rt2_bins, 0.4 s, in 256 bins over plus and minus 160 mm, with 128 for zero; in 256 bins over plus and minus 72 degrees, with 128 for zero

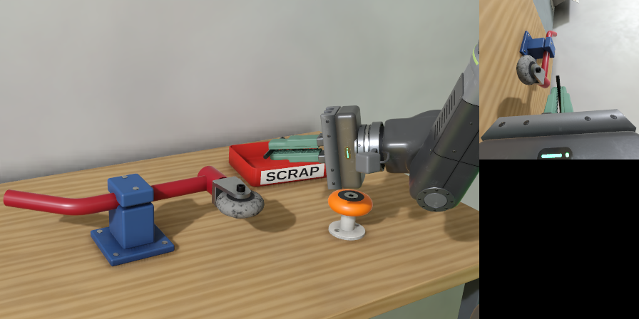R 498 53 159, 70 68 -19, 14 13 98, 6. Base. Camera -215 488 476, 82 -43 -37, -45 -89 4

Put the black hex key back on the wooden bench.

0 158 91 126 145 152 80 255 128 128 128
